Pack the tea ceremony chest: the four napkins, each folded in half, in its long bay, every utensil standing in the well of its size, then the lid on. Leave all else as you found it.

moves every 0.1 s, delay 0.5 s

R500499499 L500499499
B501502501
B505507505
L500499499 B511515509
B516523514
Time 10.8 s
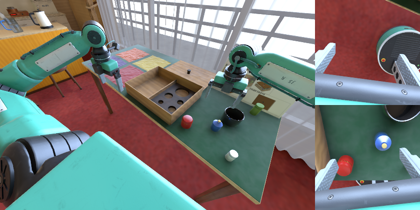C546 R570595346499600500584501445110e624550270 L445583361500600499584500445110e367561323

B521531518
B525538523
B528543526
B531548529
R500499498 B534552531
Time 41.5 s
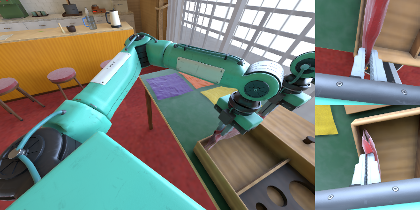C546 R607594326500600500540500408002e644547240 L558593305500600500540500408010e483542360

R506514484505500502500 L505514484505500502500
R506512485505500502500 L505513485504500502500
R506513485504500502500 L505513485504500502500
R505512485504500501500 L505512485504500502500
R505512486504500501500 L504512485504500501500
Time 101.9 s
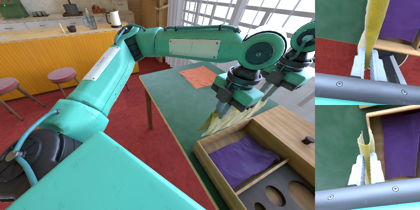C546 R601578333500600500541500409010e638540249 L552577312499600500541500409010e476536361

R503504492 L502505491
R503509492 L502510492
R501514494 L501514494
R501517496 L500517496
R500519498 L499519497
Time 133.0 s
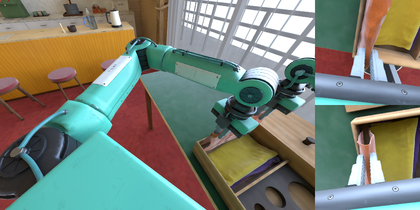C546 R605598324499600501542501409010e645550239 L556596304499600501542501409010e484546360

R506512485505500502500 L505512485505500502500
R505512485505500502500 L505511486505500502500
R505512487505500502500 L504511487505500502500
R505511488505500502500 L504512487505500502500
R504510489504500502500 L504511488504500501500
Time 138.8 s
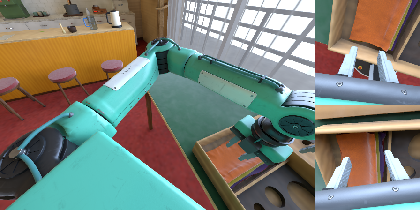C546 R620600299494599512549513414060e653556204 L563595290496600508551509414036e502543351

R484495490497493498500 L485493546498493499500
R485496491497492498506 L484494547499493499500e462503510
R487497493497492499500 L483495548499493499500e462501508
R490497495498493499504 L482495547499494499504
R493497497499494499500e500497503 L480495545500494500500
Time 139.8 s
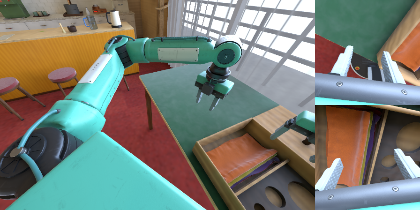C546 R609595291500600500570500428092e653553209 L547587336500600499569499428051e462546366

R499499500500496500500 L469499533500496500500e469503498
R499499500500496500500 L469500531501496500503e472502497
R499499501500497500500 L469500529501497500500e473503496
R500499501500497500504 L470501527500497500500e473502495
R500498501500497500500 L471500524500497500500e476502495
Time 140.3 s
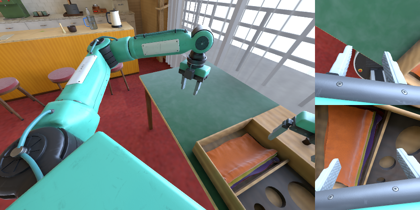C546 R609595291500600500576500434103e653552209 L534586358500600499576499435054e445548367

R500499501500497500500 L471501522500497500500
R500500501 L472502520
R500500501500498500500 L474502518500498501500
R500499501 L476501516
R500499501500499500500 L477501514501498500503
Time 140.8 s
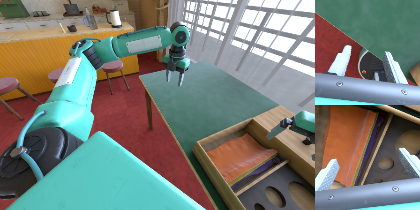C546 R609595292500600500580500440107e653552210 L518586374501600499580499440057e428549365

R500499500500499500500 L479501512
R500499500 L481502511
R501499500500499500500 L483501510500499500500
R501500501 L484501509
R501500501500499500500 L486501507
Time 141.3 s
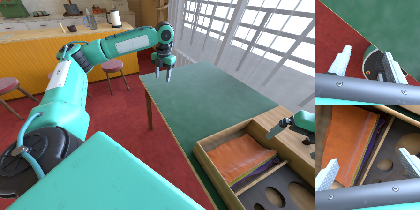C546 R609595293500600500582500442107e653552211 L504588384500600499582499442057e417551362

L487501506
L489500506500499501500e496498498
R500499499 L490500505e496498498
R501499500 L491500504e496499498
R501499500500499500500 L491500503
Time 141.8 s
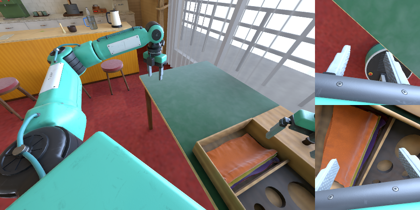C546 R610595293500600500583500444107e653552211 L495589390501600499583499444060e409553359

L494499502
hold
hold
hold
hold
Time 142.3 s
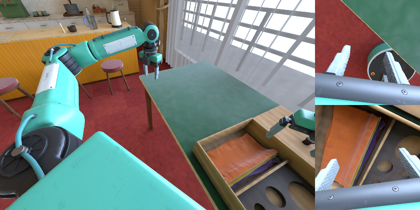C546 R610595294500600500583500444107e653552212 L489589393500600499583500445060e406552357

hold
R500500498 L501499499
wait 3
B500500499
B499497493
R500499499 L500499498 B498490481
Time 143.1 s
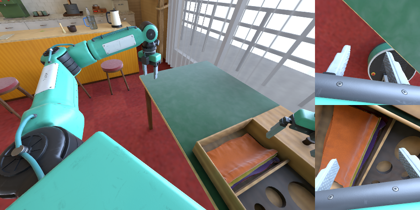C546 R610595294500600500584500445107e653552212 L489589394500600499583500445060e405552357

L501498497501500500500 B496483466
R503500496501500500500 B495477453
B494472443
B492468435
B491465428
B490464425
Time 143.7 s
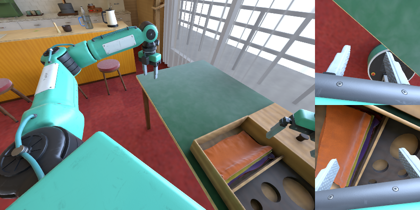C546 R611595293500600499584500445107e654552213 L489590393500600499583499445060e404552355

B491464425
R500499499 B491465427
B492467432
B492471440
B494477451
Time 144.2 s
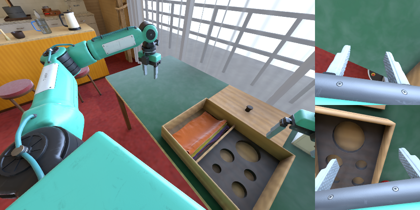C546 R610595293500600500584500445107e652552217 L489589393500600499583500445060e400552355

B496483463
B498489477
hold
hold
hold
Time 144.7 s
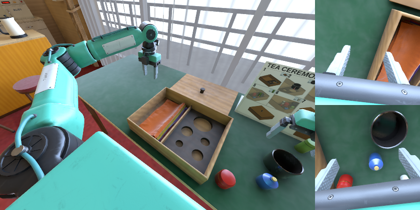C546 R610595294500600500584501445107e651552216 L488589393499600500583500445060e401552356

hold
hold
hold
hold
hold
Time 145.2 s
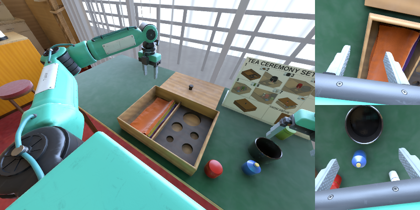C546 R610595294500600500584500445107e653552211 L489589394500600500583500445060e405552357

R501502502
R503506504
R504509506
R505512508
R506516509500501500500
R507520510
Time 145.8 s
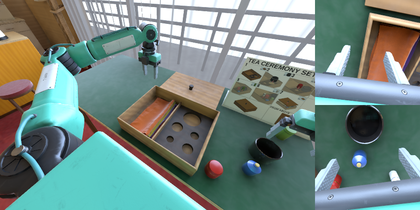C546 R610595294500600500584500445107e653552211 L489589393500600500583500445060e405552357

R506523509
R505526508
R503528505
R502530503
R501528500
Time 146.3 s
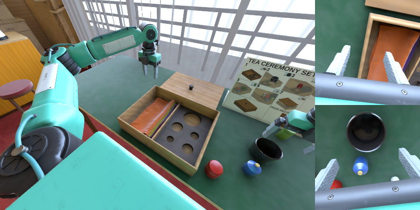C546 R613601298500600500583500445107e653555214 L489589393500600500583500445060e405552357

R500525499
R500520499
R500516500
R500512499e499503503
R500509499e500500501
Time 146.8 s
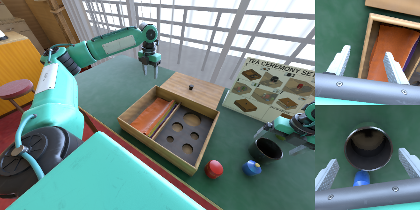C546 R615615302500600500583500444107e652561216 L489589393500600500583500445060e405552357

R500504499e499501503
hold
hold
hold
R500499499500500500492
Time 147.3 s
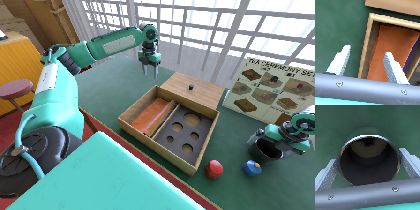C546 R615626302500600500583500444107e652566216 L489589393500600500583500445060e405552357

hold
R500499499500500500492
hold
R500499499500500500492
hold
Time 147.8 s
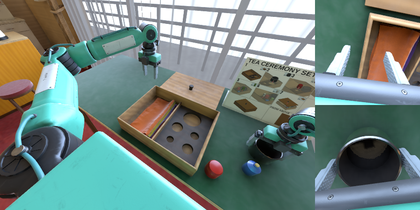C546 R615628302500600500583500444107e652566216 L489589393500600500583500445060e405552357

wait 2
R500497499
R499495499
R499491500
R499489499
R499487499
R499484499501501500500
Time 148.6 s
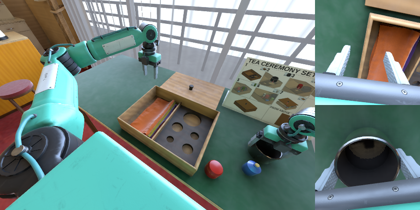C546 R615628302500600500583500444096e652566216 L489589393500600500583500445060e405552357

R499481500
R498479500
R495477501
R491476503
R483474506
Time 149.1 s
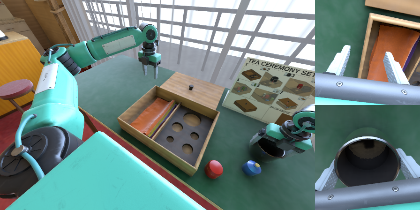C546 R615623302500600500583500444096e652564216 L489589393500600500583500445060e405552357

R476474510
R471476514
R468480516e491488531
R468486516
R470490516
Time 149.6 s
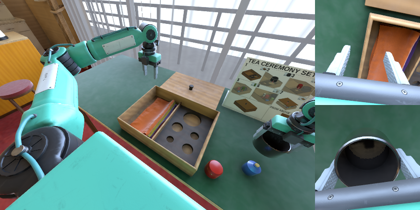C546 R612612303500600500583500444096e652560218 L488589393500600500583500445060e405552357

R471493516
R471495516
R472496515
R474496514
R477496512
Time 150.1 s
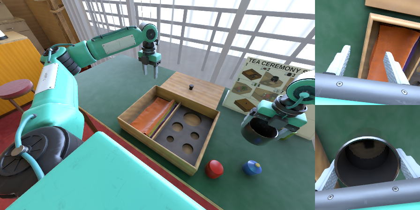C546 R597601311500600500583500444096e648554232 L489589393500600500583500445060e405552356

R480497510
R484498509
R486498507
R489498505
R492498504
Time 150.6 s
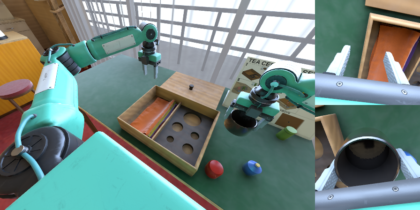C546 R582600320500600500583500444096e642553247 L489589393500600500583500445060e405552356

R494499503
R495499501
hold
hold
hold
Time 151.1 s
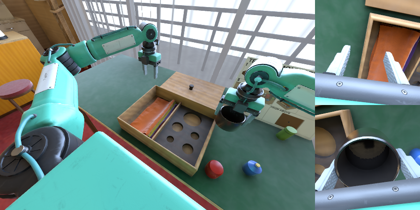C546 R574599324500600500583500444096e637552255 L489589393500600500583500445060e405552356

hold
hold
R501498499
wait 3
R498499500
R495499502
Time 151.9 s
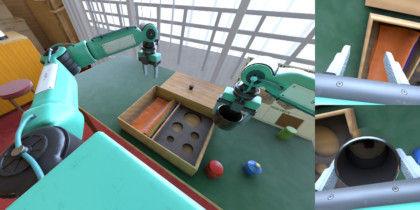C546 R573599325500600500583500444096e635552256 L489589393500600500583500445060e405552356

R492499505
R491498506
R489498508
R486499510
R483500512500499501500
R481500514
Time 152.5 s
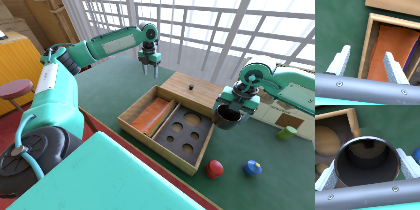C546 R571599326500600500583500444096e635552257 L489589393500600500583500445060e405552356

R479500516
R477500517
R476502517
R476505517
R477511517
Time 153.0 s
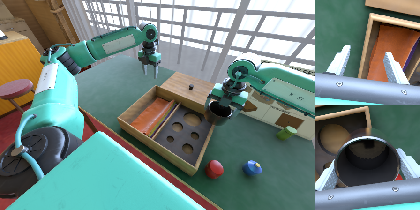C546 R564600332499600500583500444096e629552264 L489589393500600500583500445060e405552356

R480516515
R487518509
R494519503
R498518500
R499516499
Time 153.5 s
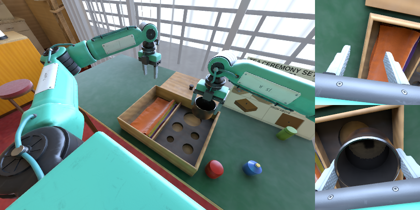C546 R552602342500600500583500444096e618553275 L489589393500600500583500445060e405552356

R499514499
R500512499
R500508499
R500506499
R500503498
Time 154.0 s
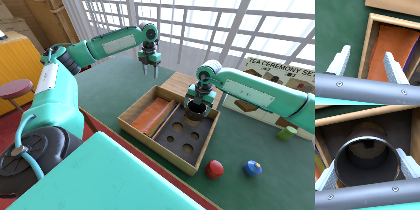C546 R546612346499600500583500444096e613558279 L489589393500600500583500445060e405552356

hold
hold
hold
R501499499
R502501499
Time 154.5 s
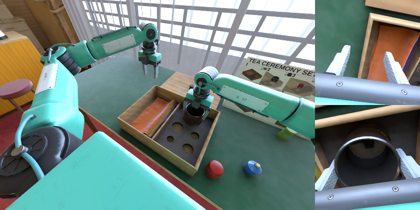C546 R546618346500600500583500444096e612561280 L489589393500600500583500445060e405552356

R502503499
R501504499
R501504499501500499500
R500503499
R500503499
R500503499
R500504498
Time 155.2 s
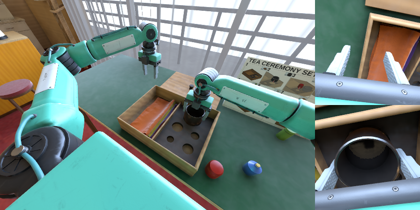C546 R547620346499600500583500444096e613562279 L489589393500600500583500445060e405552356

R500504498
R500504499
R500503499
R500504499
R501504499
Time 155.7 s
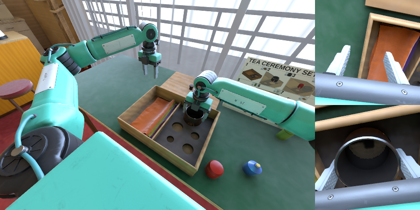C546 R547622346500600501583500444096e612563279 L489589393500600500583500445060e405552356

R501503498
R501498498
hold
hold
hold
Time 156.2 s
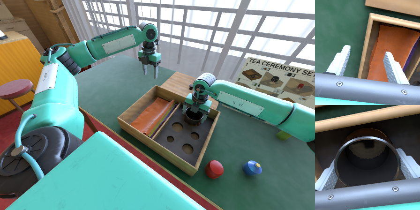C546 R547625346500600501583500444096e612565279 L489589393500600500583500445060e405552356

hold
hold
R500499499500500500514
hold
hold
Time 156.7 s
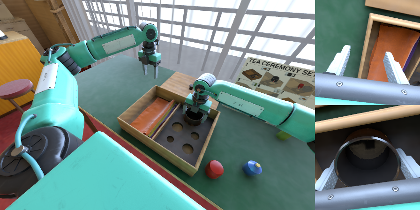C546 R547625346500600501583500444096e612565279 L489589393500600500583500445060e405552356

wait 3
R500496499
R500493499
R500491498
R500489498
R501486499
R501483499499501501500
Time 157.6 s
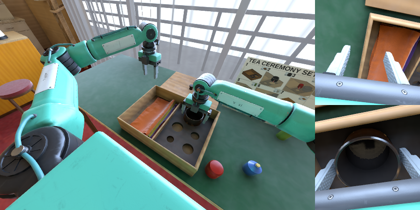C546 R547625346500600501583500444110e612565279 L489589393500600500583500445060e405552356

R500480498
R500477496500500500500
R499472490
R499469482
R499471473
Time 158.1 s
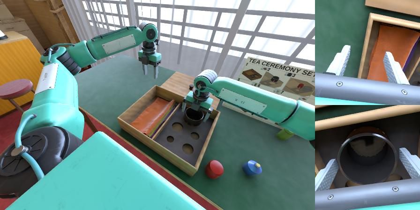C546 R547620346500600501583500444110e613562279 L489589393500600500583500445060e405552356

R500476466500500500494
R501485461
R502492458500500500492
R504496454
R505497450500500500492
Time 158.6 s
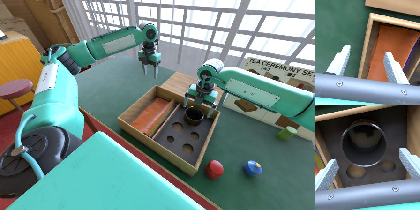C546 R547608342500600500583500444110e614556278 L489589393500600500583500445060e405552356

R506498449
R506498449499500500492
R505499451
R503500455499500500493
R501502460
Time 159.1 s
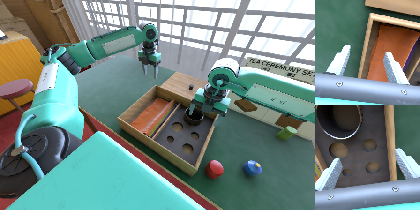C546 R547600322500600500583500444096e624552270 L489589393500600500583500445060e405552356

R500504464
R500506469500500500500
R500506473
R500506478e506501492
R500505482
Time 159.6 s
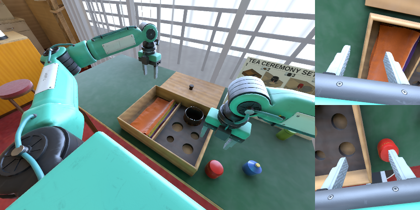C546 R550600297500600500583500444073e634552258 L489589393500600500583500445060e405552357

R500504486
R499504489
R499503491
R500502492
hold
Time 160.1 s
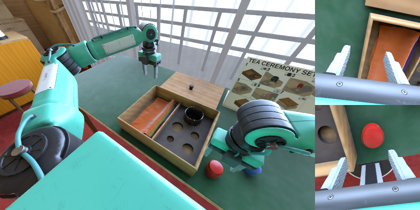C546 R550603282500600500583500444073e638554253 L489589393500600500583500445060e405552357

hold
hold
hold
R502502502
R505505505
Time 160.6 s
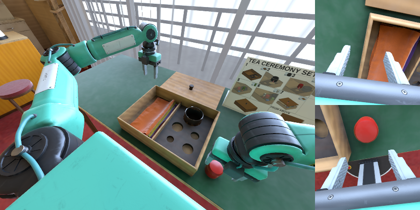C546 R549605276500600500583500444073e639554252 L489589393500600500583500445060e405552357

R507510508
R508513510
R508518510
R507523508
R505526505
R503527502
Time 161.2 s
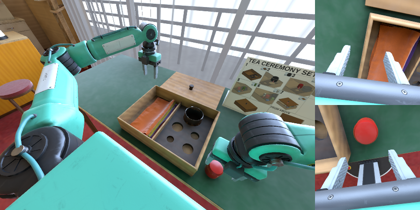C546 R550606277500600500583500444073e639556251 L489589393500600500583500445060e405552357

R501524500
R500520499
R500515499
R500511499
hold
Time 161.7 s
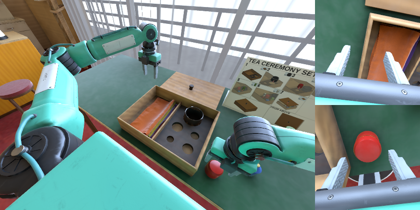C546 R554617282500600500583500444073e640563249 L489589393500600500583500445060e405552357

R500501499
hold
hold
hold
R500499499500500500493
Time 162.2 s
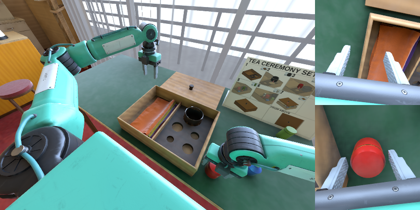C546 R554627283500600500583500444073e640570248 L489589393500600500583500445060e405552357

hold
R500499499500500500493
R500500499501500500493
R500500499501500500493
R501499498500500500493
R501499498500500500493
R500499499
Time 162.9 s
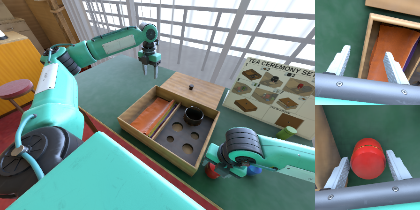C546 R554627283500600500583500444063e640570248 L489589393500600500583500445060e405552357

R500499499500500500493
R500499499
hold
hold
R500497499
R500495499
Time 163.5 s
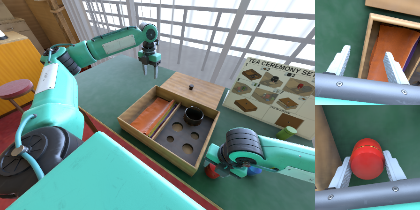C546 R554627283500600500583500444055e640570248 L489589393500600500583500445060e405552357

R501493499
R501492498
R501490498
R501488498
R501485499
R500483499e502487500
R500481499
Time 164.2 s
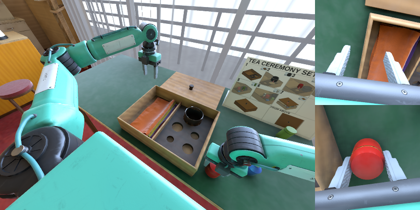C546 R554626283500600500583500444055e640569248 L489589393500600500583500445060e405552357

R500477500
R499472502
R496469506
R493470511
R490475516
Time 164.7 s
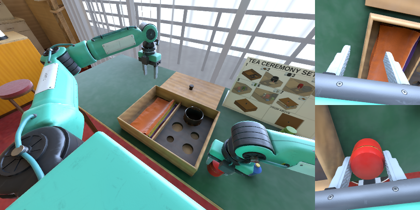C546 R554619283500600500583500444055e641565248 L489589393500600500583500445060e405552357

R488485520500500501500
R485495524
R482499529
R479499533
R477499536
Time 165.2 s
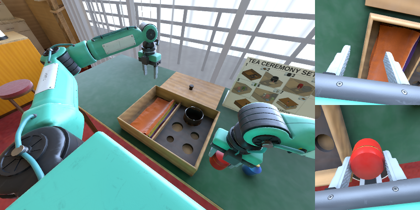C546 R553605286500600500583500444055e639556252 L489589393500600500583500445060e405552357

R476499537e473496528
R477499536
R478499535
R480501532
R482503530
